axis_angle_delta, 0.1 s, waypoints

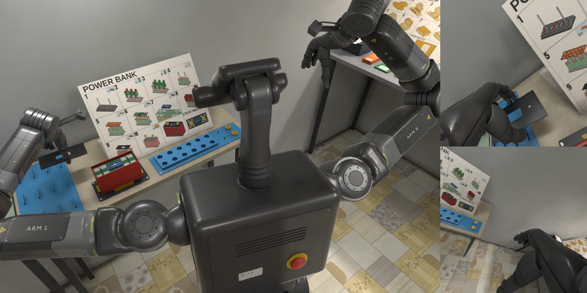R 359 -297 339, 0 0 -100, 100 0 0, 96, tips 15 -12 123, 21 106 124, 4 106 125, -13 107 122, -28 104 102. L 496 473 111, 1 1 -100, -95 -32 -1, 60, tips 15 -6 125, 24 -80 125, 6 -81 125, -10 -41 63, -21 -40 57. Base. Camera -308 160 761, 71 -18 -67, -27 -96 -2

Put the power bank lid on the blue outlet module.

right position: 0.0 0.0 0.0
left position: -2.7 -6.8 1.1; rotation: -0.16 0.81 0.56 0.7; gripper: 4.5; thumb: 0.0 -0.3 0.0; index: 0.0 0.2 0.0; middle: 0.0 0.0 0.1; ring: 0.0 0.0 0.1; little: 0.0 0.0 0.1
base: 0.0 -0.1 0.0
